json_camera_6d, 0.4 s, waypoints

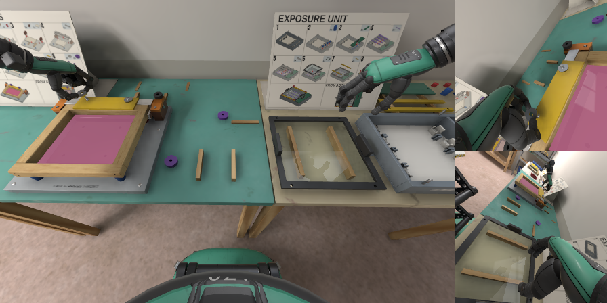R 338 -113 426, 0 57 82, -96 -22 15, 63, tips 15 8 124, 24 86 126, 6 86 126, -10 40 66, -21 39 59. L -479 -188 553, -1 57 82, -51 70 -50, 11, tips 18 -28 107, 18 -64 108, 6 -44 65, -10 -42 57, -22 -41 52. Base. Head 0 46. Camera 442, 0 -58 -82
{"right": {"position": [0.338, -0.113, 0.426], "rotation": [-0.264, 0.790, -0.553, -0.964, -0.218, 0.150], "gripper": 0.063, "thumb": [0.015, 0.008, 0.124], "index": [0.024, 0.086, 0.126], "middle": [0.006, 0.086, 0.126], "ring": [-0.010, 0.040, 0.066], "little": [-0.021, 0.039, 0.059]}, "left": {"position": [-0.479, -0.188, 0.553], "rotation": [0.862, 0.421, -0.283, -0.507, 0.703, -0.498], "gripper": 0.011, "thumb": [0.018, -0.028, 0.107], "index": [0.018, -0.064, 0.108], "middle": [0.006, -0.044, 0.065], "ring": [-0.010, -0.042, 0.057], "little": [-0.022, -0.041, 0.052]}, "base": [0.000, 0.000, 0.000], "head": [0.001, 0.808]}

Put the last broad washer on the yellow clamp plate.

{"right": {"position": [0.338, -0.113, 0.426], "rotation": [-0.264, 0.790, -0.553, -0.964, -0.218, 0.150], "gripper": 0.063, "thumb": [0.015, 0.008, 0.124], "index": [0.024, 0.086, 0.126], "middle": [0.006, 0.086, 0.126], "ring": [-0.010, 0.040, 0.066], "little": [-0.021, 0.039, 0.059]}, "left": {"position": [-0.479, -0.186, 0.555], "rotation": [0.861, 0.371, -0.348, -0.508, 0.654, -0.560], "gripper": 0.000, "thumb": [0.018, -0.031, 0.105], "index": [0.019, -0.059, 0.106], "middle": [0.006, -0.044, 0.065], "ring": [-0.010, -0.042, 0.057], "little": [-0.021, -0.041, 0.052]}, "base": [0.000, 0.000, 0.000], "head": [0.001, 0.807]}
